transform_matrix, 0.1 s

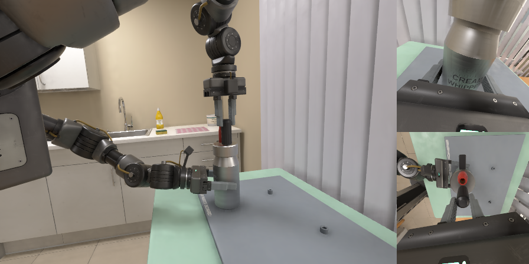R 525 -287 277, 0 0 -100, 81 -59 0, 29. L 545 -282 91, 54 -83 -12, -84 -55 0, 79. Base. Camera 12 -521 339, 83 53 -16, 53 -84 -6
right matrix: 0.592 0.806 -0.001 0.525 0.806 -0.592 0.000 -0.287 0.000 -0.001 -1.000 0.277; gripper: 0.029
left matrix: 0.068 -0.836 0.545 0.545 -0.103 -0.549 -0.829 -0.282 0.992 0.000 -0.123 0.091; gripper: 0.079
base: 0.000 0.000 0.000

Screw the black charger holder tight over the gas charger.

right matrix: 0.916 0.401 0.000 0.524 0.401 -0.916 0.001 -0.287 0.000 -0.001 -1.000 0.276; gripper: 0.000
left matrix: 0.070 -0.835 0.546 0.545 -0.103 -0.550 -0.829 -0.282 0.992 0.001 -0.124 0.090; gripper: 0.069
